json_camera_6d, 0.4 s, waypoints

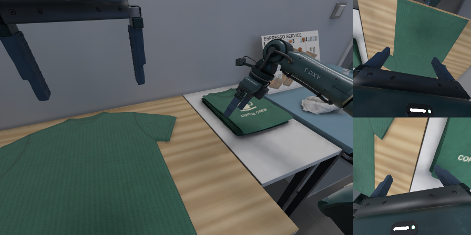R 201 -28 601, -37 73 57, 64 -24 73, 110. L -110 -48 232, 0 81 59, -93 22 -30, 110. Base. Head -22 36. Camera 471, 0 -81 -59
{"right": {"position": [0.201, -0.028, 0.601], "rotation": [-0.669, -0.640, 0.377, 0.642, -0.242, 0.728], "gripper": 0.110}, "left": {"position": [-0.110, -0.048, 0.232], "rotation": [0.377, 0.545, -0.749, -0.926, 0.222, -0.305], "gripper": 0.110}, "base": [0.000, 0.000, 0.000], "head": [-0.386, 0.628]}

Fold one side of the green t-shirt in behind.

{"right": {"position": [0.100, -0.040, 0.637], "rotation": [-0.328, -0.698, 0.637, 0.919, -0.078, 0.387], "gripper": 0.110}, "left": {"position": [-0.110, -0.049, 0.232], "rotation": [0.377, 0.545, -0.749, -0.926, 0.222, -0.304], "gripper": 0.110}, "base": [0.000, 0.000, 0.000], "head": [-0.385, 0.628]}
